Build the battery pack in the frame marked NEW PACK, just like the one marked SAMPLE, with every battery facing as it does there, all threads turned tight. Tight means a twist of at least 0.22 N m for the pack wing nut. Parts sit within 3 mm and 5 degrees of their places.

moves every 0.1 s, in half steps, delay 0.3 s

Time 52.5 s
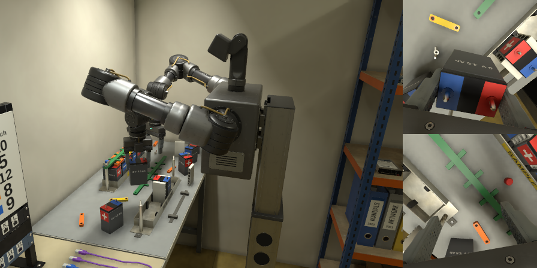C520 R444651604495600494429500570084e476555659 L446643535499600500599501517070e427548484

R441488627497546507500 L522502499500516498500
R441490627499546506500
R443492626499546506500
R443494626499546506500
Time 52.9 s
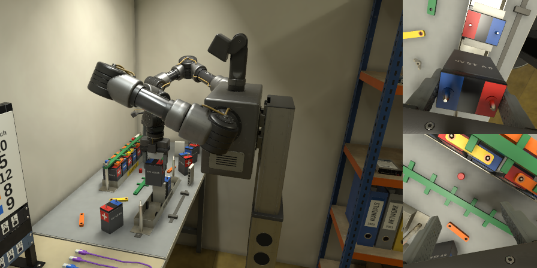C520 R432648629489599493453501588084e486557668 L459644534500600500598500481070e428547490

R444496628500548508500
R442498629502548508500
R441504627502546508500
R444512620501544506500
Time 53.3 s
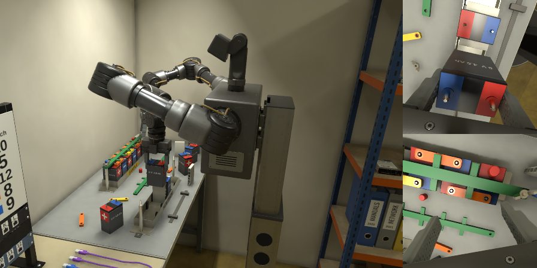C520 R423647650485599495477501597084e489559670 L459644534500600500598500480070e428547490

R450530604503538505500
R458546586503532505500
R472554558503520503500
R483546535502512501500
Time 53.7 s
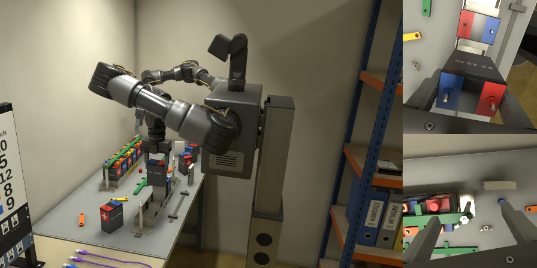C520 R411648677480598501511501599084e483565667 L460644534500600500598500480070e428547490

R491528512502506501500
hold
hold
hold
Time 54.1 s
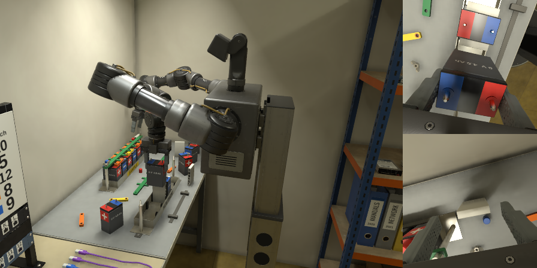C520 R406657688479598505524500597084e477572663 L459644534500600500598500480070e428547490

hold
R502506500 L502508500
R502514500 L501524498
R502520500500498500500 L500548498
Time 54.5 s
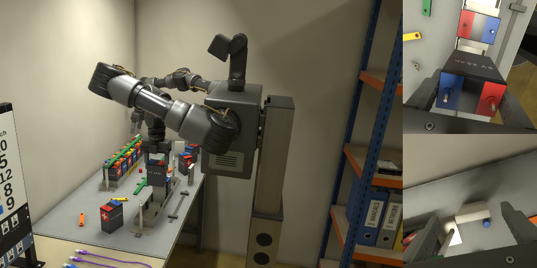C520 R406658688478597506525500597084e477573663 L460644534500600500598500480070e428547490

R500520500 L498564500
R500520498 L500568502
R500522498 L503560503
R502524500 L503546503
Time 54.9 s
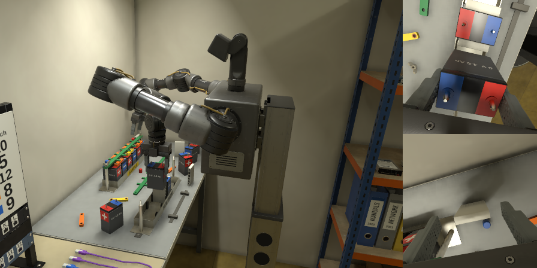C520 R406661688478597506524500597084e477575663 L459651534500600500598500480070e426555492

R502524500 L503538503
R502522500 L500536502
R500520500 L500540500
R500514500 L501538498500500500500
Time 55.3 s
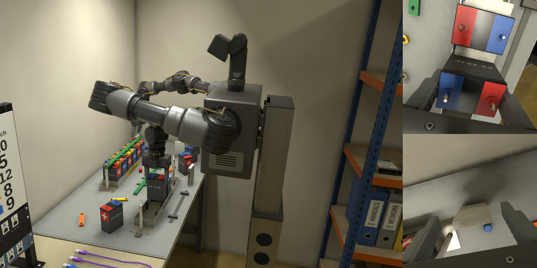C520 R406665688478598506524500597084e476577663 L459663535500600500598500480070e425565495

R500508498 L501526498
R501504498 L501514498
R502504500500500502469 L500510500500500500512
hold
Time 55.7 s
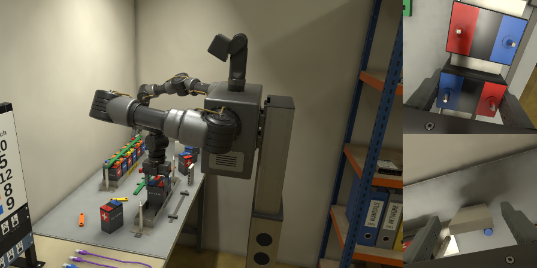C520 R405669688478597506524500597084e476580662 L460670535500600500598500480070e424572496

hold
hold
hold
hold
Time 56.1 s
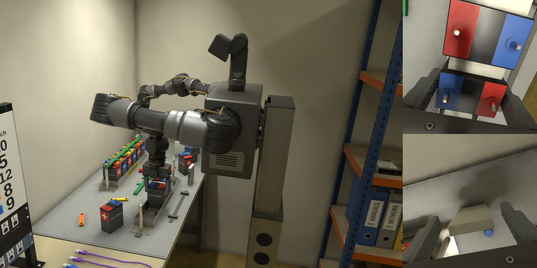C520 R406669688478597506524500597070e476580663 L460672535500600500598500480082e424573496

R502496500 L502496500
R502482500 L501484498
R500460498 L500464498e504462499
R502424491500498500500 L500434500
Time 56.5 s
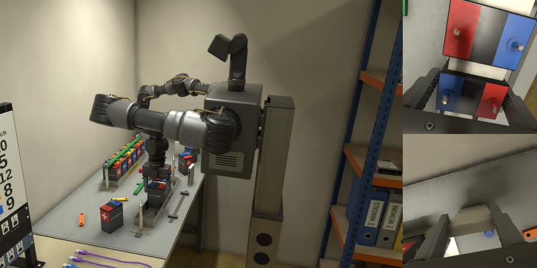C520 R406669688478597506524500597055e476580663 L460672535500600500598500480082e424573496

R505392485498496500500e516422508 L497412497500498502516
R508368480498494500500 L480412478500484500500
R509362475500492500500 L457428457500464500500
R510372463500490498500 L429460432500444500500
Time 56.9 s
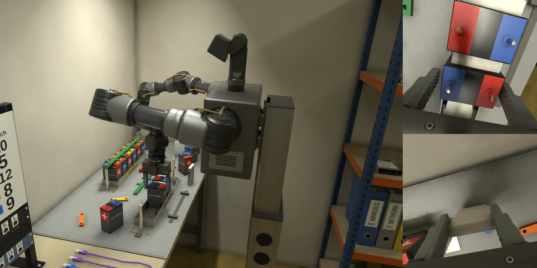C520 R406663687478597506524500597055e477576664 L459666535500600500598500480082e425567495

R512390446500486498500 L411484416500432500500
R522426417500478498500 L402500408500424500500
R530458392498470500500 L402502408500422500500e497502371
R538484374498464500500 L402504408500422500500e504504378
